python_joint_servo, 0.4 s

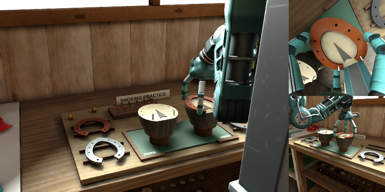R joints 31 -2 126 32 -97 137, 366 -106 1012, -1 0 -100, -91 -40 1, 126, tips 0 -71 154, 62 36 154, -62 36 154. Torso joints 836. Base. Camera -417 442 1417, 85 -36 -38, -39 -92 0
arm.servo_j([0.543, -0.036, 2.190, 0.556, -1.690, 2.383])
arm.gripper.move(0.126)
arm.move_thumb(0.000, -0.071, 0.154)
arm.move_index(0.062, 0.036, 0.154)
arm.move_middle(-0.062, 0.036, 0.154)
torso.move(0.836)
base.move(0.000, 0.000, 0.000)

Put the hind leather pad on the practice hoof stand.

arm.servo_j([0.543, -0.040, 2.183, 0.555, -1.680, 2.378])
arm.gripper.move(0.111)
arm.move_thumb(0.000, -0.056, 0.155)
arm.move_index(0.040, 0.023, 0.156)
arm.move_middle(-0.041, 0.023, 0.156)
